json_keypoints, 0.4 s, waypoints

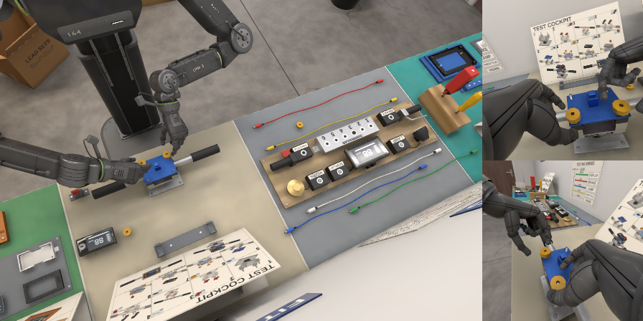R 449 -35 137, -44 41 -80, 68 73 0, 24, tips 12 14 104, 13 64 105, 5 37 62, -8 34 55, -18 33 50. L 435 56 137, 21 -41 -89, -96 -28 -10, 23, tips 13 -15 105, 13 -64 106, 5 -37 62, -8 -34 55, -18 -33 50. Base. Camera 869 12 1015, -32 25 -92, 43 90 9
{"right": {"points": [502.1, -84.0, 233.4, 434.4, -51.2, 137.4, 464.1, -19.3, 137.3], "thumb": [12.5, 14.2, 104.4], "index": [12.8, 64.2, 105.5], "middle": [5.2, 36.6, 62.4], "ring": [-8.0, 33.9, 55.4], "little": [-17.9, 32.9, 50.1]}, "left": {"points": [409.1, 105.5, 243.8, 413.9, 50.1, 135.3, 455.2, 62.0, 139.6], "thumb": [12.6, -14.6, 104.7], "index": [12.7, -64.2, 105.7], "middle": [4.7, -36.6, 62.4], "ring": [-8.0, -34.0, 55.1], "little": [-17.8, -32.7, 50.1]}, "base": [0.0, 0.0, 0.000]}

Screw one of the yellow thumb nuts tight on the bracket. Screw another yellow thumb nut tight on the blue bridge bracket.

{"right": {"points": [501.8, -85.0, 233.7, 434.5, -52.0, 137.6, 463.9, -20.4, 137.5], "thumb": [12.0, 14.7, 104.2], "index": [12.6, 63.6, 105.5], "middle": [5.2, 37.3, 62.5], "ring": [-8.1, 33.2, 55.4], "little": [-17.7, 32.5, 50.4]}, "left": {"points": [399.1, 101.8, 233.4, 430.1, 33.6, 137.2, 462.6, 62.0, 137.2], "thumb": [12.5, -14.8, 104.7], "index": [12.5, -64.2, 105.2], "middle": [4.6, -36.6, 62.5], "ring": [-8.1, -34.0, 55.1], "little": [-17.7, -32.7, 50.2]}, "base": [-0.1, -0.1, 0.000]}
